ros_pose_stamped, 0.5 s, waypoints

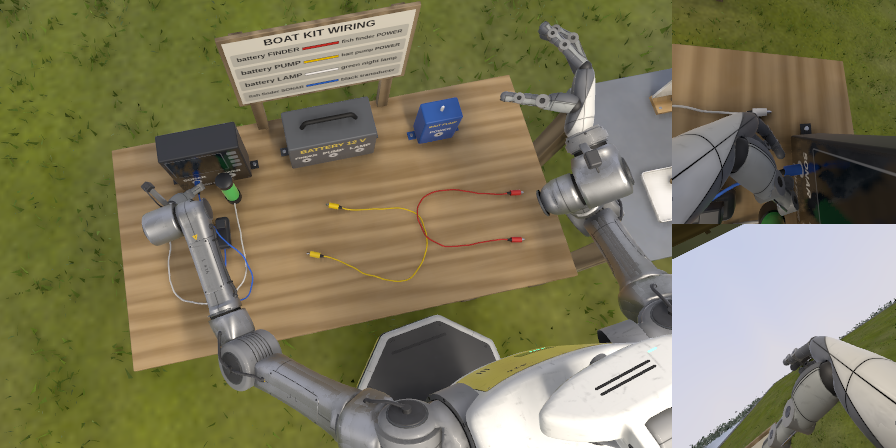R 591 -158 529, 79 60 -8, 58 -72 38, 104, tips 9 -10 133, 25 112 135, 7 113 135, -11 113 131. L 763 511 49, 57 -64 -52, -2 -65 76, 16, tips 16 -28 122, 18 -72 123, 7 -47 74, -11 -44 66. Base. Camera 249 306 1257, 25 -9 -97, -33 -94 0
right_pose: {position: {x: 0.5912, y: -0.1582, z: 0.5289}, orientation: {x: -0.637, y: -0.366, z: -0.673, w: 0.088}}
right_gripper: {position: 0.1037}
right_thumb: {thumb_x: 0.0088, thumb_y: -0.0099, thumb_z: 0.1331}
right_index: {index_x: 0.0249, index_y: 0.1122, index_z: 0.1349}
right_middle: {middle_x: 0.0065, middle_y: 0.1127, middle_z: 0.1353}
right_ring: {ring_x: -0.0114, ring_y: 0.1131, ring_z: 0.1314}
left_pose: {position: {x: 0.7626, y: 0.5115, z: 0.0488}, orientation: {x: 0.865, y: 0.114, z: 0.273, w: 0.405}}
left_gripper: {position: 0.0155}
left_thumb: {thumb_x: 0.0160, thumb_y: -0.0277, thumb_z: 0.1216}
left_index: {index_x: 0.0177, index_y: -0.0716, index_z: 0.1230}
left_middle: {middle_x: 0.0069, middle_y: -0.0471, middle_z: 0.0741}
left_ring: {ring_x: -0.0108, ring_y: -0.0442, ring_z: 0.0660}
base: {forward: 0.0000, left: 0.0000, turn_left: 0.000}

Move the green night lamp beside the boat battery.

right_pose: {position: {x: 0.5901, y: -0.1577, z: 0.5294}, orientation: {x: -0.636, y: -0.366, z: -0.673, w: 0.088}}
left_pose: {position: {x: 0.7177, y: 0.5133, z: 0.0897}, orientation: {x: 0.892, y: -0.002, z: 0.331, w: 0.308}}
left_gripper: {position: 0.0447}
left_thumb: {thumb_x: 0.0120, thumb_y: -0.0063, thumb_z: 0.1334}
left_index: {index_x: 0.0167, index_y: -0.0904, index_z: 0.1319}
left_middle: {middle_x: 0.0069, middle_y: -0.0472, middle_z: 0.0794}
left_ring: {ring_x: -0.0108, ring_y: -0.0432, ring_z: 0.0710}
